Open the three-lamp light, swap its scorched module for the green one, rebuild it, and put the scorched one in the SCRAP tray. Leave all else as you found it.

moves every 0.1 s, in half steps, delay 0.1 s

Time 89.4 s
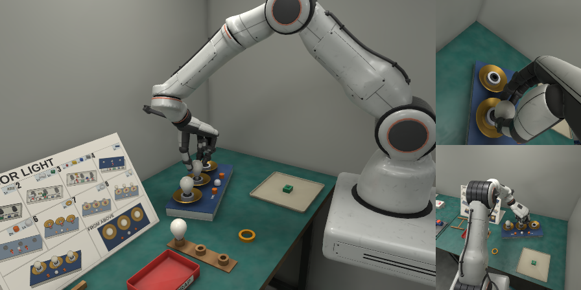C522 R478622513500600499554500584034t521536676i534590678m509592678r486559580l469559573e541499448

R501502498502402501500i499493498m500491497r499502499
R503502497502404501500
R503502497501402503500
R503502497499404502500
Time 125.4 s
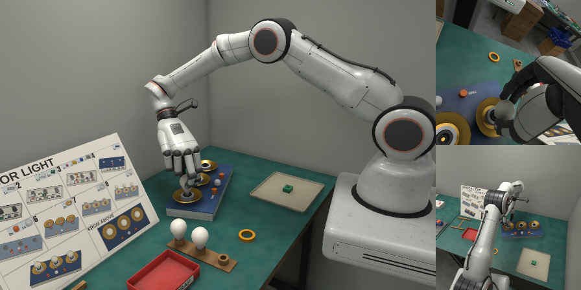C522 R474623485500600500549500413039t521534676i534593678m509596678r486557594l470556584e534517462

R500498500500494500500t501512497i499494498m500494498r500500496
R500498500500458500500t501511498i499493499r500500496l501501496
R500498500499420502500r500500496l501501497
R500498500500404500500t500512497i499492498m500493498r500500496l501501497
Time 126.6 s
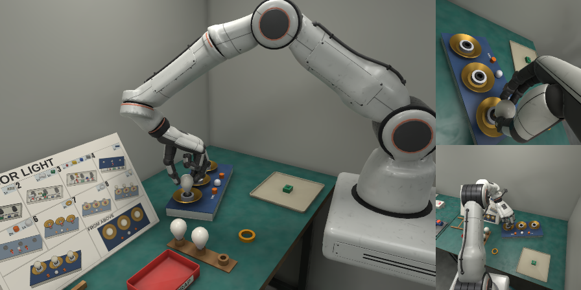C522 R472623485500600499584500554034t521537676i534591677m508594677r486559581l469559573e533505440

R500500500502402501500r499502499
R501500498502404501500
R503500499501406503500
R502500501501402503500
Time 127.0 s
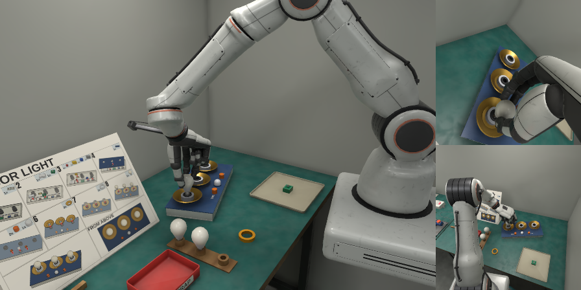C522 R472623485501600499525501597034t521536676i533591677m508593677r485561580l469559573e545491434

R502500501501404503500
R502500501501404503500
R503500499501412503500
R504498500499446502500
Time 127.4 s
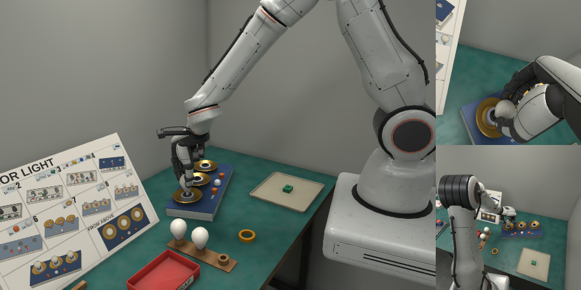C522 R472622484501600500451501587034t521536676i533591677m508593677r485561580l469559573e559482435

R504494502
R501492503
R501490503501502503500t500514497i499494499m501494498r500501499l500501499
R501492503t499511498i499496499m501495499
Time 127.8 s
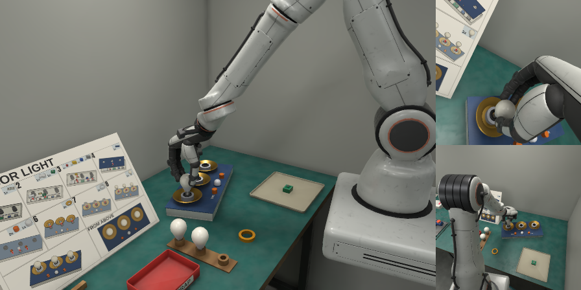C522 R472622484501600500431501573034t521537676i533591677m508593677r485561580l469559573e563480437

hold
Rt500511498
hold
R502496501
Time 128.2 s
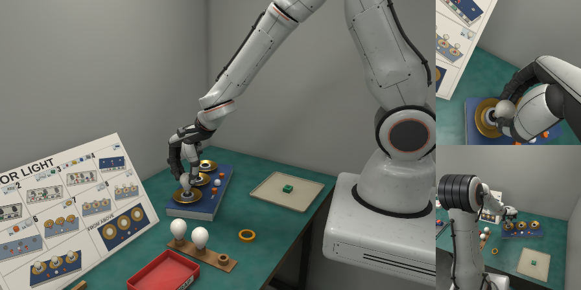C522 R472621484500600500432500573035t520537676i533591678m509594678r486561579l469560572e563480437

R502486501
R503474497500502500500
R513466479500510500500
R525466456500520500500
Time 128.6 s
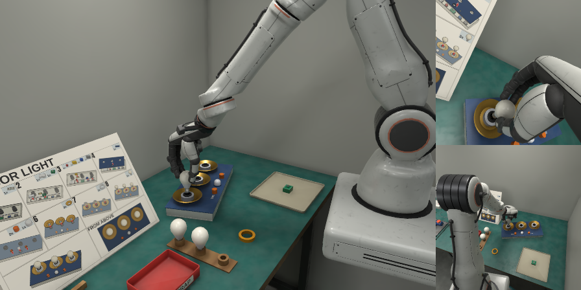C522 R472618484500600500432500574035t520537676i533592678m509594678r486561579l469560572e565479436

R535482430500530500500t501512498i499494499
R543500412498540499500t501514497m500493497
R548510405499548497500t501516496i499493498m500492497
R549512403499552497500t501517496i499492498m500491497
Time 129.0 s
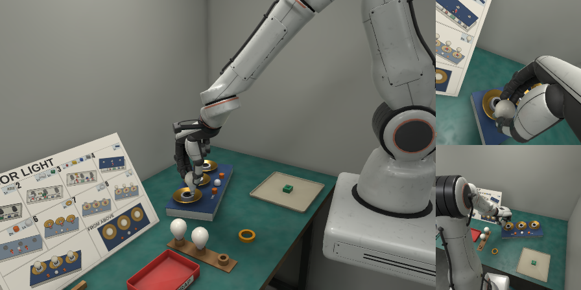C522 R479614470499600500450499587035t520537676i534591678m509594678r486561579l469560572e571476428

R549514403499554497500
R548514405499554497500
R548514405497554497500
R549514403497554497500
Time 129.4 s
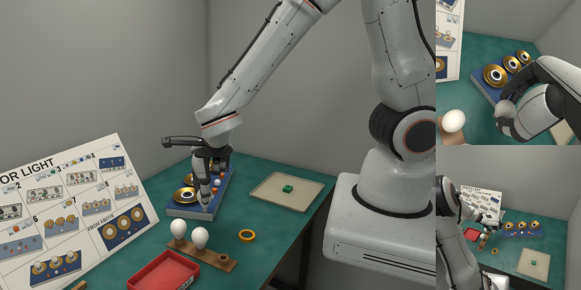C522 R489617449499600501489498599034t520537676i534591678m509594678r486561579l469560572e568476420

R547512407497548497500
R545512412496544498500
R538510425496536498500
R532508439495526496500
